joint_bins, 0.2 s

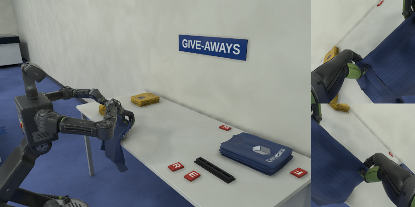R joints 78 44 -76 106 50 -71 54, 559 -148 101, 10 2 -100, 98 17 10, 0, tips 19 48 120, 21 64 127, 3 60 125, -13 54 122, -28 54 109. L joints 81 35 -80 103 48 -74 61, 555 83 98, 8 -3 -100, -98 18 -9, 1, tips 20 -46 121, 22 -64 127, 5 -60 126, -13 -53 122, -27 -54 109. Torso joints 334. Base. Camera -181 -1601 828, 52 78 -34, 82 -57 -3

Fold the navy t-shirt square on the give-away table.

128 128 128 129 128 128 128 0 128 128 128 128 128 128 128 128 128 128 128 128 128 128 128 128 128 128 129 128 128 128 0 128 128 128 128 128 128 128 128 128 128 128 128 128 128 128 128 169 128 128
